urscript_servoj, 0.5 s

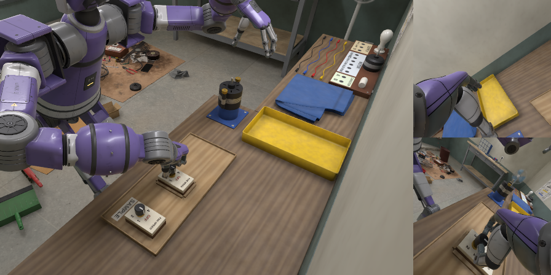R joints 117 48 -104 99 -61 52 119, 467 -102 62, 0 0 -100, -14 99 0, 13, tips 17 27 107, 17 65 108, 7 45 63, -10 43 56. L joints 107 49 -34 108 64 -110 39, 525 251 340, 0 0 -100, -100 0 0, 96, tips 15 12 123, 21 -106 124, 4 -106 125, -13 -107 122. Torso joints 387. Base. Camera 840 -590 761, -35 65 -67, 86 51 5
servoj([2.0466, 0.8362, -1.8070, 1.7339, -1.0652, 0.9160, 2.0748]) # right
rq_move(222) # right
set_thumb([0.017, 0.027, 0.107]) # right
set_index([0.017, 0.065, 0.108]) # right
set_middle([0.007, 0.045, 0.063]) # right
set_ring([-0.010, 0.043, 0.056]) # right
servoj([1.8662, 0.8603, -0.6021, 1.8898, 1.1200, -1.9268, 0.6811]) # left
rq_move(0) # left
set_thumb([0.015, 0.012, 0.123]) # left
set_index([0.021, -0.106, 0.124]) # left
set_middle([0.004, -0.106, 0.125]) # left
set_ring([-0.013, -0.107, 0.122]) # left
set_torso([0.387])
set_base([0.000, 0.000, 0.0000])

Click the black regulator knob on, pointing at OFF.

servoj([2.0215, 0.8291, -1.8117, 1.7203, -1.0732, 0.8991, 2.0589]) # right
rq_move(255) # right
set_thumb([0.018, 0.042, 0.101]) # right
set_index([0.021, 0.049, 0.101]) # right
servoj([1.8661, 0.8598, -0.6027, 1.8885, 1.1193, -1.9263, 0.6805]) # left
set_base([0.000, 0.000, -0.0002])
